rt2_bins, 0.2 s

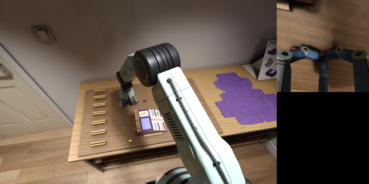R 538 198 29, 0 1 -100, 33 94 0, 16, tips 0 -17 132, 13 7 132, -13 8 132. Base. Head -9 52. Camera 44 199 764, 61 -9 -78, -15 -99 0

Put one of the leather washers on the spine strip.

0 117 126 146 128 127 136 254 128 128 128 128 128 128 128 128 128 128 128 128 128 128
